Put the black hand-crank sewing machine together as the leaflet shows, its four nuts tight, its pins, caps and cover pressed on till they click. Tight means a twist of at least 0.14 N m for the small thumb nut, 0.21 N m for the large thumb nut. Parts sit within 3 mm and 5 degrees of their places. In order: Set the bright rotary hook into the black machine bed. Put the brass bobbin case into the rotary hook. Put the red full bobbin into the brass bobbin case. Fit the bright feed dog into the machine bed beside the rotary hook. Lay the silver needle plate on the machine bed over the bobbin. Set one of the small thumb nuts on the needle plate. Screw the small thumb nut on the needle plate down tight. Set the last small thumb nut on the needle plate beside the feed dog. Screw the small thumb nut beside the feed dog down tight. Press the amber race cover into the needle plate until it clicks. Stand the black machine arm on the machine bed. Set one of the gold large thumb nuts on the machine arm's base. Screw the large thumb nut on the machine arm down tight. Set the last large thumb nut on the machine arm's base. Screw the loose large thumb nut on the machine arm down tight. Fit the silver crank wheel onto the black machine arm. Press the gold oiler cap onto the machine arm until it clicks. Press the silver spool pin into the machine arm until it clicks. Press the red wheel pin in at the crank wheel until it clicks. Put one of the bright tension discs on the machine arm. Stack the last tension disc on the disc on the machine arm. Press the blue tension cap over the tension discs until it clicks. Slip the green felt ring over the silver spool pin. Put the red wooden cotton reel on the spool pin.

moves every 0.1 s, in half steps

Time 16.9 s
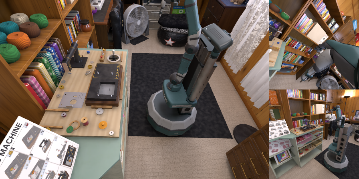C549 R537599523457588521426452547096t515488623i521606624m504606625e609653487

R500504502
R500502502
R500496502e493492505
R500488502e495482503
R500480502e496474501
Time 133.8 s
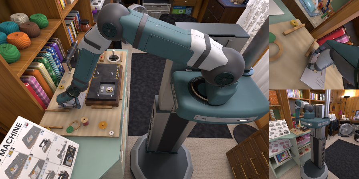C549 R411675374498599516400498504021t516523625i515574626m507543574e486548357

Rt500502500i501498500
Rt501511497i502488498m500500499
Rt501522493i503477494m500500497
Rt502530489i504471490
Rt502529490m500500497
Rm500500497
Ri503472491m500500497
Rm500500497
hold
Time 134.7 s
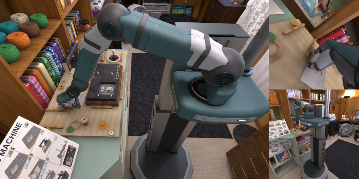C549 R411675374498599516400498504017t516525624i516572625m507543568e486548357

Rm500500497
R496492500498502500500
R494484500
R492476500496504500500t503528490m500501498
R494476500496506500500
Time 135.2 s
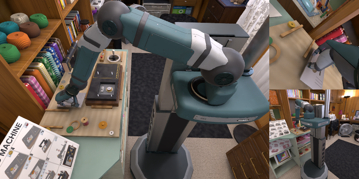C549 R410672374499599514400498506018t516525624i516572625m507544565e487547357

R492480502496506502500
R494484502496506502500m500501498
R494488500494508500500
R494490500494508500500
R494492500496506500500
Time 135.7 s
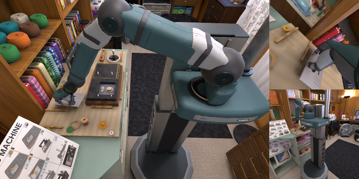C549 R408669375499600510401497513018t516525624i516572625m507545562e487545357

R494492502496506502500
R494494502494508502500
R496496502494508500500
R496496502496506500500
R496496502496506502500
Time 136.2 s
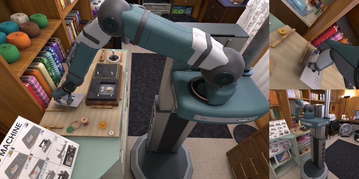C549 R407668375498600505402497519018t516525624i516572625m507545562e487545357

R496496502496508502500
R496496502496506502500
R498496502498504500500
hold
R500498500
hold
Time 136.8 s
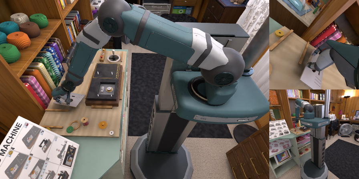C549 R406668375498600503403497522018t516525624i516572625m507545562e487545358

hold
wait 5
R500498502498504500500
R498498502494508502500
R494496504492510502500t504528490
R494496504492512502500
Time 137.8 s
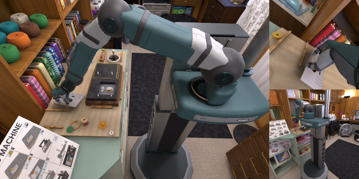C549 R405667375497600499404497528018t516525624i516572625m507545562e487546358

R494498504492512502500
R494498502492512504500
R494498504492514504500
R494496504490514504500
R494498504492514504500
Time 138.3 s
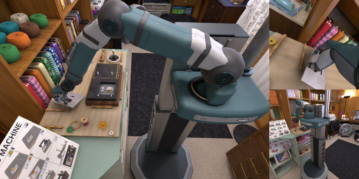C549 R403667375493599491408497539018t515525624i516572625m507545562e487547358

R496498504492512504500
R496498504492512504500
R496498504492512504500t506528490
R496498504492514504500
R496498504492514504500
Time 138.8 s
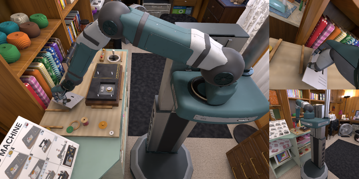C549 R402667376489598485412497547018t515526624i517572626m507545562e487548359

R496498506492514504500
R498498506492512506500
R498500506492512506500
R498500506492514506500
R498498508492514506500t507528490
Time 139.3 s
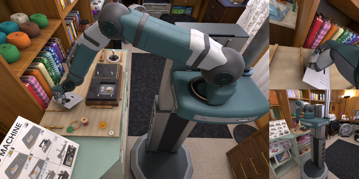C549 R400668377481596479418497558018t515526624i517572626m507545562e487549359

R498498508492512506500
R500498508492512506500
R500498508492512506500
R500498508492512506500
R500500508492512506500
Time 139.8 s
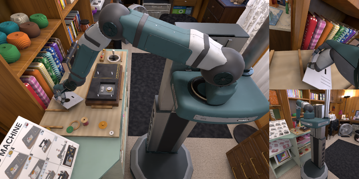C549 R399667378474593475425497566018t516526624i517572626m507545562e487549360

R500500508492512506500
R500500508492512508500t508528490
R500500508492512508500
R502500510492512508500
R502498512492512508500
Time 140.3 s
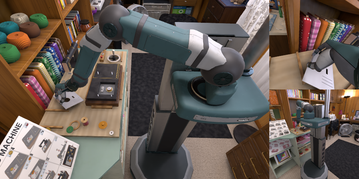C549 R398668379465589471432497573018t517526624i517572626m507545562e487551361

R502498512492512508500
R502500512492512508500
R502500514492512508500
R504500514492512508500
R504500514492512510500
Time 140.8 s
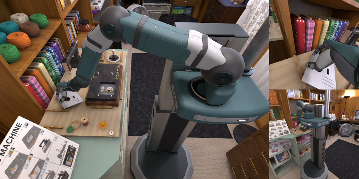C549 R398668382455584469440497580018t519525624i517572626m507545562e487552362

R504500514492512510500
R504500514492512508500
R504500512492510508500t503528490i502471490
R504500512494510510500
R504500514494510510500
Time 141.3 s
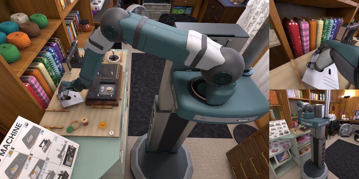C549 R398668385445578469447497585018t518525624i514572625m507545562e487554364

R504502514492510510500i504472491
R504500514492510510500
R504500514492510510500
R504500512494510510500
R504502510494508508500
